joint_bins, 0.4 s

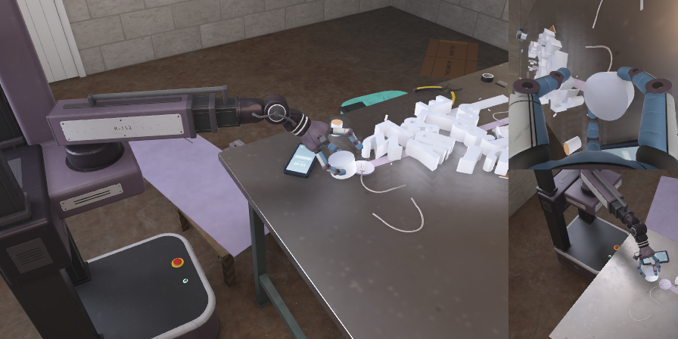R joints 24 38 38 -13 -38 -164, 687 -316 86, 67 -44 -60, -50 33 -80, 80, tips 0 -47 147, 42 24 147, -42 24 147. Torso joints 493. Camera 68 -1092 806, 31 73 -61, 90 -43 -5

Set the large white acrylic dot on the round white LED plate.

128 129 129 130 128 127 116 128 128 128 126 128 128 129 128 128 128
